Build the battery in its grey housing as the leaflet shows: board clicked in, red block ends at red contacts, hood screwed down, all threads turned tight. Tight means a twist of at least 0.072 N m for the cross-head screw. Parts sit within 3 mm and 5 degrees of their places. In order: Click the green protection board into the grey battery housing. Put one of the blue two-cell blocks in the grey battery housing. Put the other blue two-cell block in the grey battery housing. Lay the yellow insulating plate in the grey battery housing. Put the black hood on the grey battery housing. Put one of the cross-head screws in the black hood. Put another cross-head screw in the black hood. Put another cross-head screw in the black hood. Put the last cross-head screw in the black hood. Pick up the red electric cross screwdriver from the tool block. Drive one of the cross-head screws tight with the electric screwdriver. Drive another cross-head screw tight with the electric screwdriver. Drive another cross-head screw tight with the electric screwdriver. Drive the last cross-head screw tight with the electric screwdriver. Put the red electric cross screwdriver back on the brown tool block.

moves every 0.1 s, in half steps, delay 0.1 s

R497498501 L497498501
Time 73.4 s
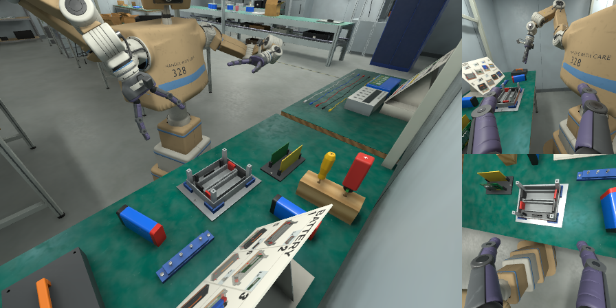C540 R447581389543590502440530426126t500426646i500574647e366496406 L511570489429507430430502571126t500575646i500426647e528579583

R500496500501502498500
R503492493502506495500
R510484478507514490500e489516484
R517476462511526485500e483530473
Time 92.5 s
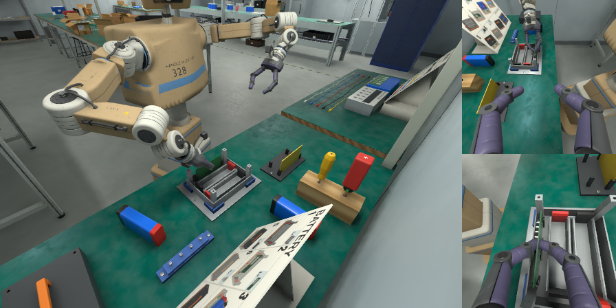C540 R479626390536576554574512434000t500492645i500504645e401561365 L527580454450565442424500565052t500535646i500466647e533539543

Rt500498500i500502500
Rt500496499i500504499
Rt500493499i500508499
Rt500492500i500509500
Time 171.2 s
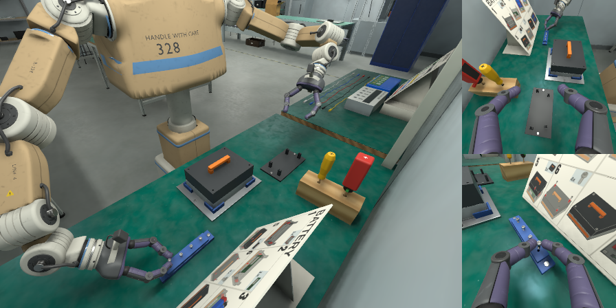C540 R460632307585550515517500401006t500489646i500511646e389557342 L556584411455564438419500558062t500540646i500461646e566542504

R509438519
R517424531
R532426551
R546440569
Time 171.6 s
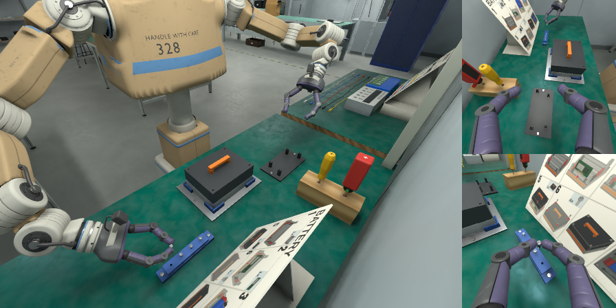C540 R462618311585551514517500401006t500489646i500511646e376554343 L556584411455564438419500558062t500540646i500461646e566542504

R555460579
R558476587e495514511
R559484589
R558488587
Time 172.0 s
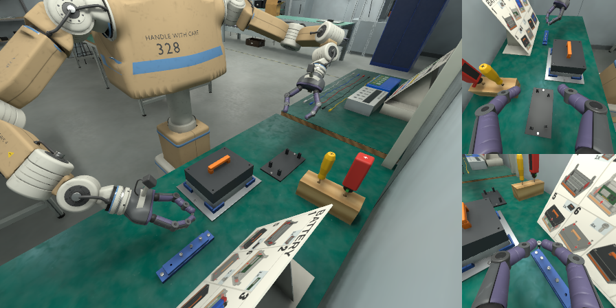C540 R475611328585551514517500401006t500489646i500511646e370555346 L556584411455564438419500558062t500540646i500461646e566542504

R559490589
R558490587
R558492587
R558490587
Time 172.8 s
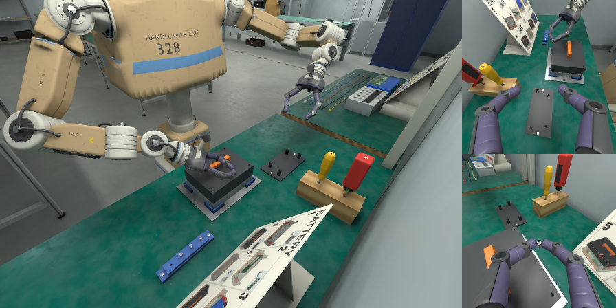C540 R501609366585550515517500401006t500489646i500511646e383570354 L556584411455564438419500558062t500540646i500461646e566542504

R550504579
R545512570
R530522550
R516526529
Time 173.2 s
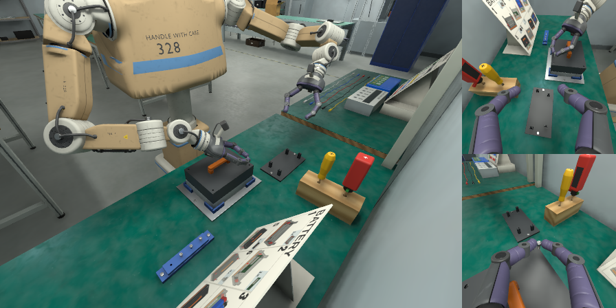C540 R511610380585550515517500401006t500489646i500511646e395578362 L556584412455564438419500558062t500540646i500461646e566542504

R504522511
R499514502
R497506501
hold
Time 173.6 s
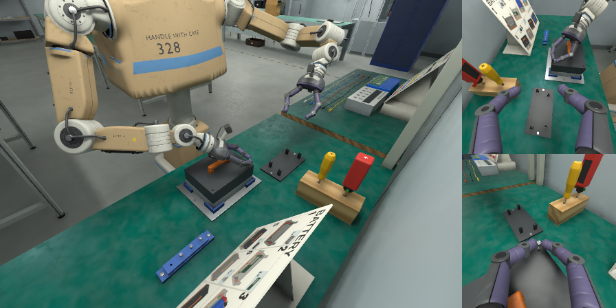C540 R514615384585550515517500401006t500489646i500511646e397580366 L556584412455564438419500558062t500540646i500461646e566542504

hold
hold
R496498498
hold
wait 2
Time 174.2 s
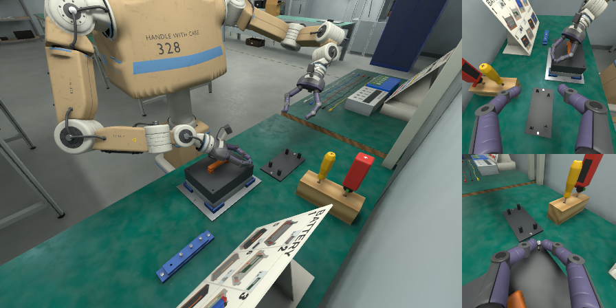C540 R514615384585550515517500401006t500489646i500511646e397580366 L556584412455564438419500558062t500540646i500461646e566542504

hold
hold
hold
hold
hold
R496498498
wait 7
R497500501
R497502501
R497504501
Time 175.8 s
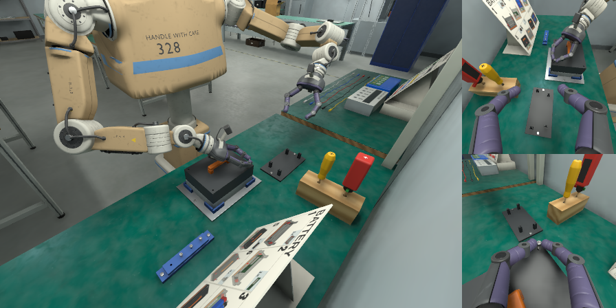C540 R514616384585550515517500401006t500489646i500511646e397580366 L556584412455564438419500558062t500540646i500461646e566542504

R498504499
hold
hold
hold
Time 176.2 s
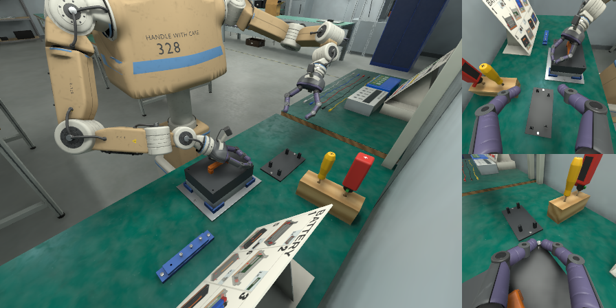C540 R514617384585550515517500401006t500489646i500511646e397581366 L556584412455564438419500558062t500540646i500461646e566542504

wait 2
R497498501
hold
R497500503
R497502501
R497502501
R496502500
hold
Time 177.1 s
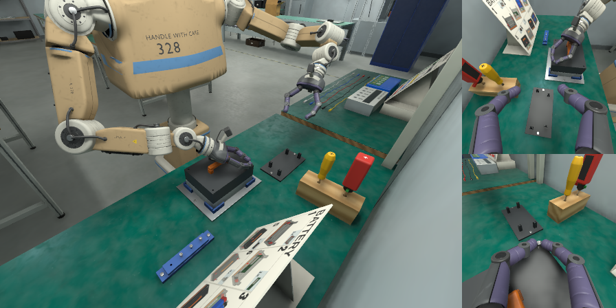C540 R514618384585550515517500401006t500489646i500511646e397581367 L556584412455564438419500558062t500540646i500461646e566542504

hold
hold
hold
hold
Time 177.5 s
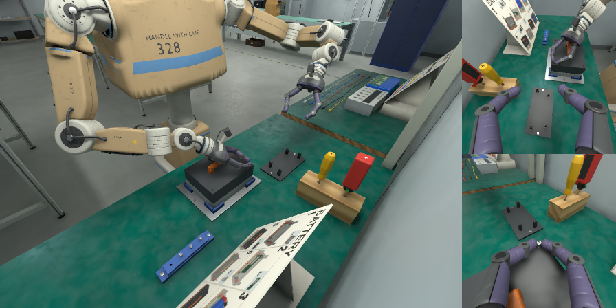C540 R514618384585550515517500401006t500489646i500511646e397581367 L556584412455564438419500558062t500540646i500461646e566542504

R497498501
R497500501i500498499
Rt500501500i500499500
Rt500499500i500501500
R498498499t500497500i500503500
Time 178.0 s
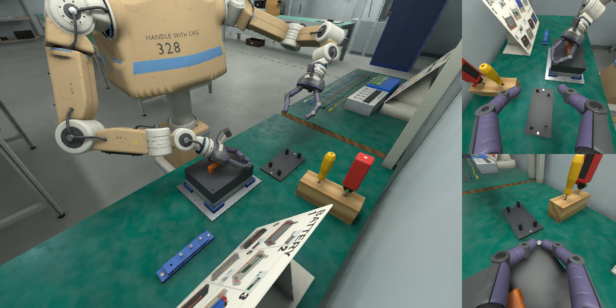C540 R514618384585550515517500401006t500489646i500511646e397581367 L556584412455564438419500558062t500540646i500461646e566542504

Rt500496500i500504500
Rt500496500
hold
hold
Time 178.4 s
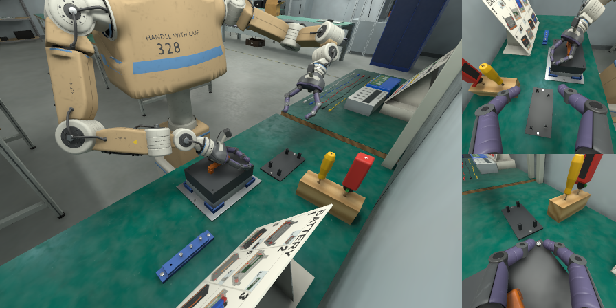C540 R514619384585550515517500401014t500484646i500515647e397581367 L556584412455564438419500558062t500540646i500461646e566542504

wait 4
R497486501
R496472498
R487460485e495484472
R475456467
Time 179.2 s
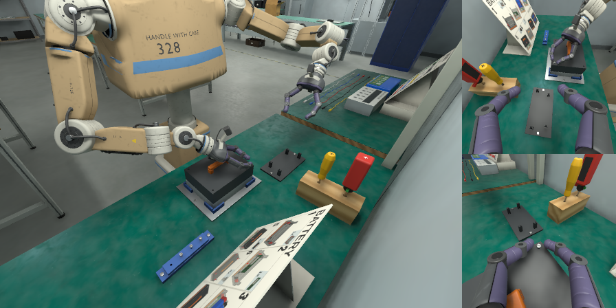C540 R514616384585550515517500401015t500484646i500516647e397581366 L556584412455564438419500558062t500540646i500461646e566542504

R458464442
R445480421
R440494412
R437500409
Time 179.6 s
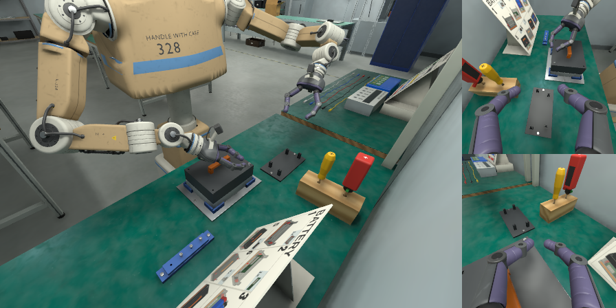C540 R507609374585550514517500401015t500484646i500516647e389574357 L556584412455564438419500558062t500540646i500461646e566542504

R437504411
R437504409
R438504412
R438504412
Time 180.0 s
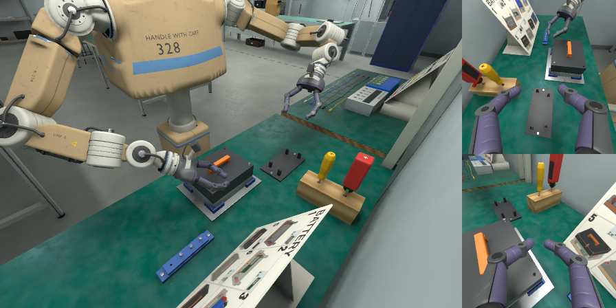C540 R492610352585550515517500401015t500484646i500516647e378566351 L556584412455564438419500558062t500540646i500461646e566542504

R440504412e479462478
R439506410
R440512412
R442520418
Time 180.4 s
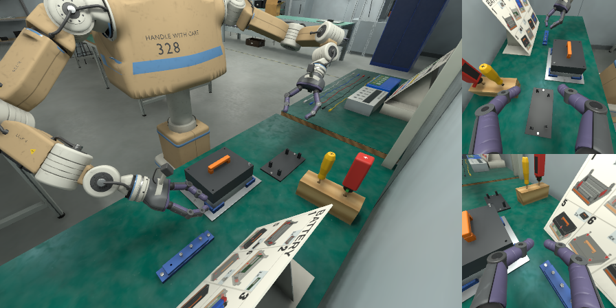C540 R479612332585550515517500401015t500484646i500516647e372558347 L556584411455564438419500558062t500540646i500461646e566542504

R447538426
R455556439
R472564459
R486564478499502502500
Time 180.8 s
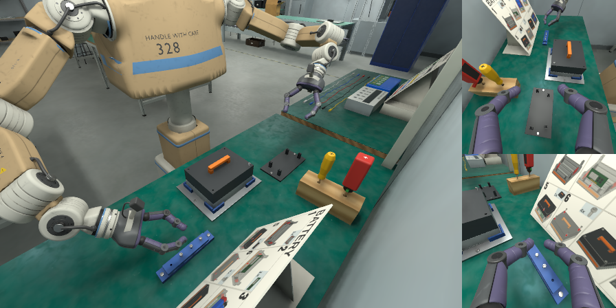C540 R468618317586549515517500402015t500484646i500516647e376556344 L556584411455564438419500558062t500540646i500461646e566542504

R494552493
R497534501
R499514502
hold
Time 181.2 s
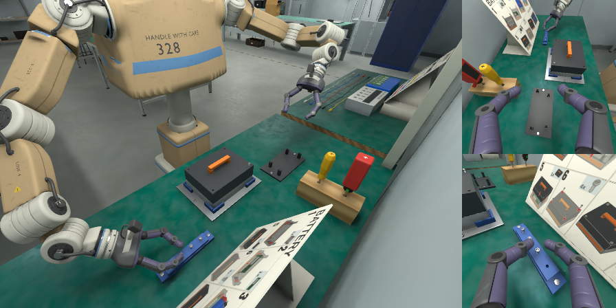C540 R466632312586549515517500401015t500484646i500516647e386560344 L556584411455564438419500558062t500540646i500461646e566542504

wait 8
R498496504
R500496504
hold
hold
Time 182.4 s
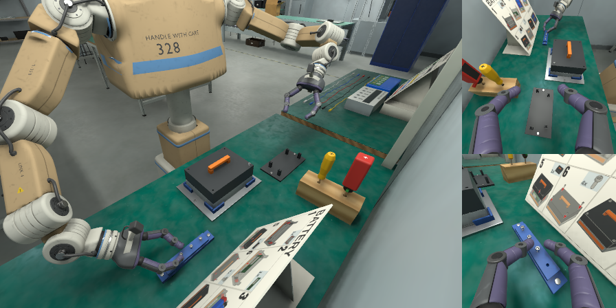C540 R466632312585550514517500401015t500484646i500516647e386560344 L556584411455564438419500558062t500540646i500461646e566542504

hold
R498498505
R497502507
R496506505
R498510504
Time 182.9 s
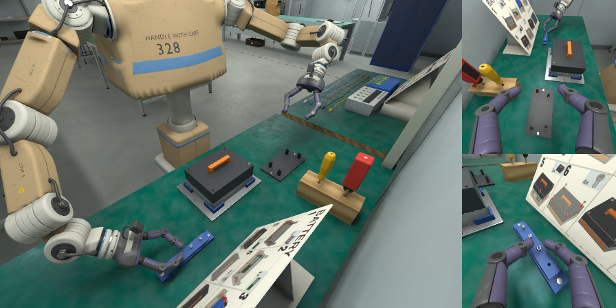C540 R465633313585550514517500401015t500484646i500516647e386560344 L556584411455564438419500558062t500540646i500461646e566542504

R499510502
R500510504
hold
hold
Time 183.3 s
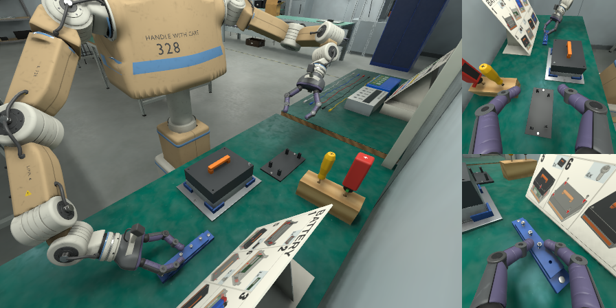C540 R465636313585550514517500401015t500484646i500516647e389561344 L556584411455564438419500558062t500540646i500461646e566542504

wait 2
Rt500506500i500495500
hold
Rt500506500i500495500
Rt500506500i500495500
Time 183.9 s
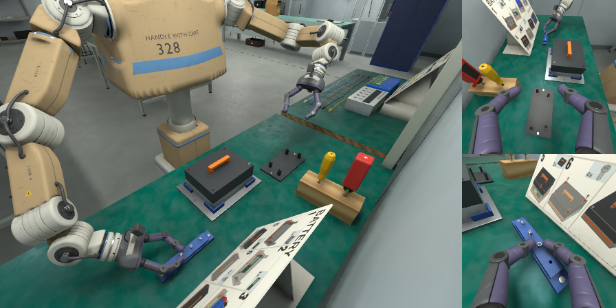C540 R465636313585550514517500401008t500488646i500513647e389561344 L556584411455564438419500558062t500540646i500461646e566542504

Rt500502499i500497499
Rt500502498i500496498
hold
Rt500502499
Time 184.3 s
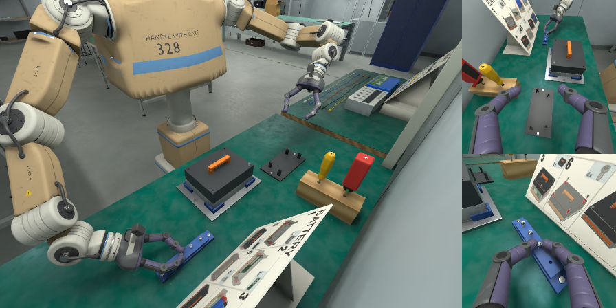C540 R465636313585550514517500401006t500489646i500512647e389561344 L556584411455564438419500558062t500540646i500461646e566542504

hold
hold
R498494504
R498490504
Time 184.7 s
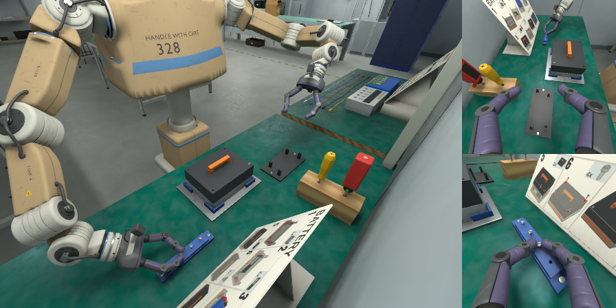C540 R465636313585550514517500401005t500489646i500511647e389561344 L556584411455564438419500558062t500540646i500461646e566542504

R499484502
R497478501
R498478504
R498480504
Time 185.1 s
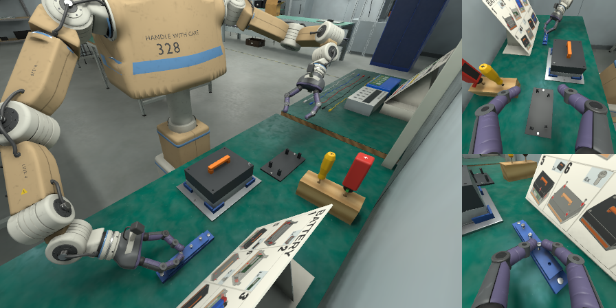C540 R465634313585550514517500401005t500489646i500511647e387560344 L556584411455564438419500558062t500540646i500461646e566542504

R501470507
R503458517
R514448539
R525440563501498498500e446492513
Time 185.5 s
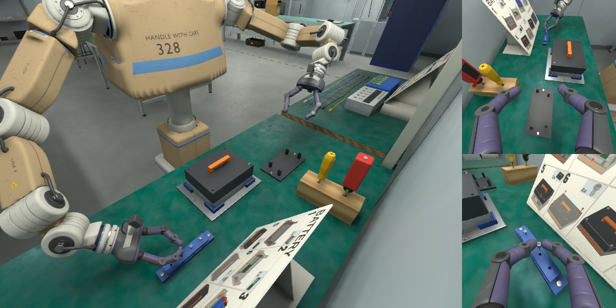C540 R466628314585550514516500401005t500489646i500511647e380559345 L556584411455564438419500558062t500540646i500461646e566542504

R533444580e454494515
R539450589e467500516
R541456595
R539462594
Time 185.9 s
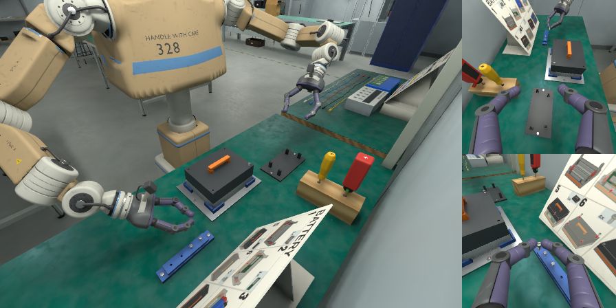C540 R472618328585550515517500401005t500489646i500511647e370558348 L556584411455564438419500558062t500540646i500461646e566542504

R539470594
R536480586
R526500566
R516516542
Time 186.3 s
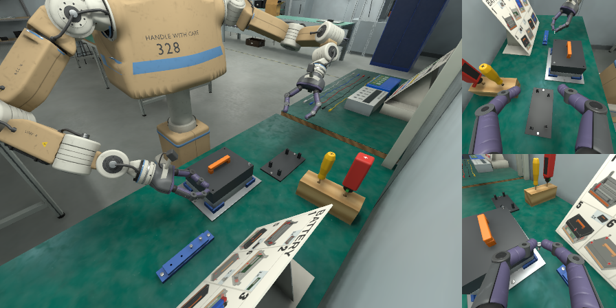C540 R481611347585550515517500401005t500489646i500511647e369562352 L556584411455564438419500558062t500540646i500461646e566542504

R506518520
R499514506
R497506501
hold
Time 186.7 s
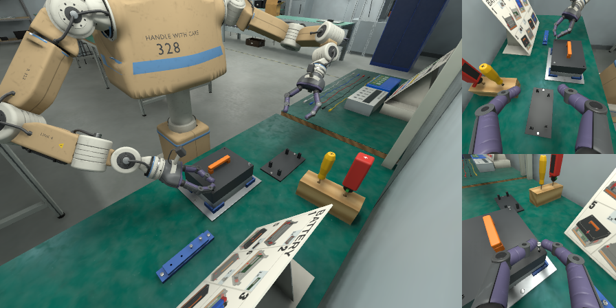C540 R484614355585550515517500401005t500489646i500511647e370566354 L556584411455564438419500558062t500540646i500461646e566542504

hold
R499498502
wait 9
R498498499
hold
hold
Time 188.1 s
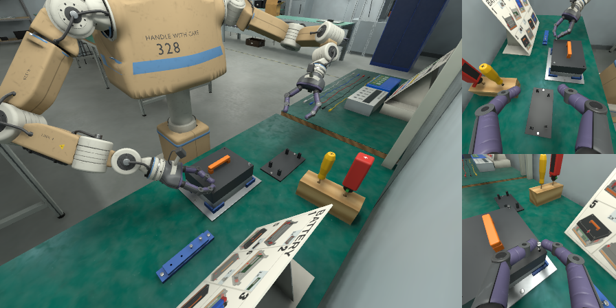C540 R484615355585550515517500402005t500489646i500511647e371566354 L556584411455564438419500558062t500540646i500461646e566542504

R497498501
hold
hold
R499498502
R502498501
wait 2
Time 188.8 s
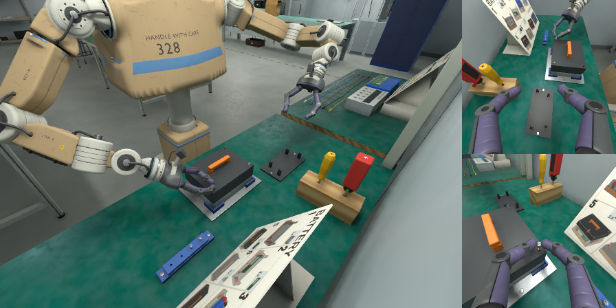C540 R484615354585550515517500402005t500489646i500511647e371566354 L556584411455564438419500558062t500540646i500461646e566542504

R499500502
R497502501
R497504503
R498504504
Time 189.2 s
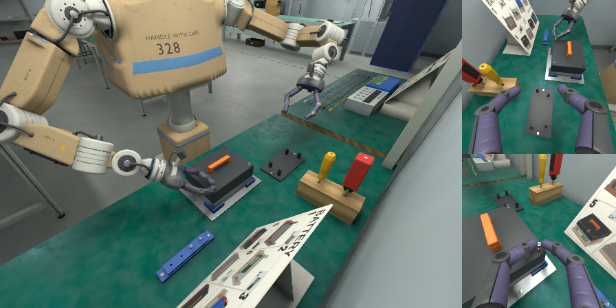C540 R484616354585550515517500402005t500489646i500511647e371566355 L556584411455564438419500558062t500540646i500461646e566542504

R499502502
hold
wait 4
R499498502
R499500502
